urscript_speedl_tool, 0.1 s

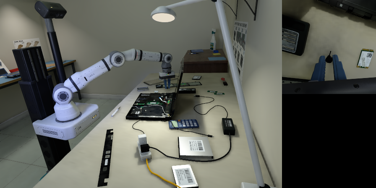R 162 472 1366, 0 100 0, -98 0 -18, 15. Base. Camera 505, -3 35 94, 100 9 0

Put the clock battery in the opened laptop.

speedl(in_tool([0.088, 0.168, -0.094, 0.02, 0.00, 0.43]), a=5)
rq_move(226)
set_base([0.000, 0.000, 0.00])
